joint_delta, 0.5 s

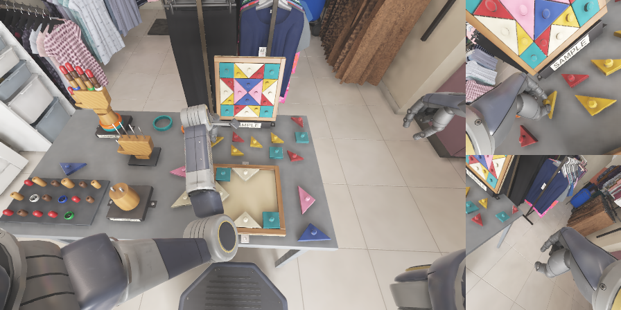R joints 88 97 -89 87 105 -55 -13, 481 -461 222, 0 0 -100, 99 17 0, 14, tips 15 26 125, 16 67 126, 6 44 74, -10 40 66, -21 40 59. L joints -47 44 58 77 -27 -65 -16, 602 87 27, 0 0 -100, -100 8 0, 4, tips 15 -32 124, 16 -59 125, 6 -44 74, -10 -40 66, -21 -39 60. Torso joints 527. Base. Head 2 55. Camera 105 0 617, 57 2 -82, 3 -100 0

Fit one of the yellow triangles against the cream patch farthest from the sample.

R500499499500500501500501t500500500i500499500m500500500r500500500l500500500 L495520503521488471485496t501489497i502511496m500500496r500500497l501499497 B500500500
